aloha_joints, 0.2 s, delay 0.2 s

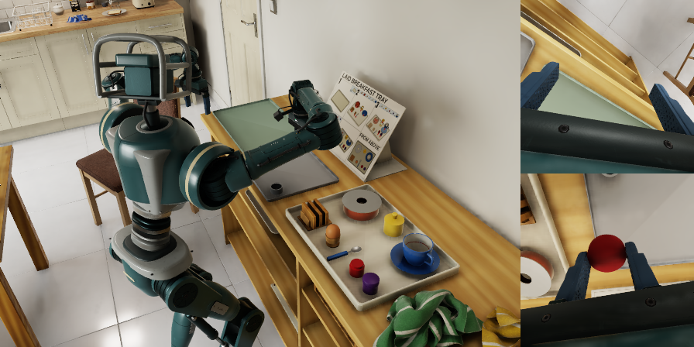R joints 109 33 -103 90 -74 87 -107, 495 -145 175, 0 1 -100, 30 95 1, 43. L joints 103 66 -84 105 100 -105 41, 420 332 215, 0 0 -100, -1 100 0, 110. Torso joints 381. Base. Camera -560 -1049 976, 57 61 -55, 70 -71 -6
[1.790, 1.160, -1.464, 1.840, 1.746, -1.840, 0.720, 1.00, 1.904, 0.577, -1.801, 1.577, -1.293, 1.520, -1.875, 0.39, 0.381, 0.000, 0.000, 0.000]

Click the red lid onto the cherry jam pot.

[1.792, 1.155, -1.463, 1.842, 1.747, -1.842, 0.727, 1.00, 1.903, 0.583, -1.801, 1.580, -1.294, 1.518, -1.878, 0.30, 0.381, 0.000, -0.004, -0.022]
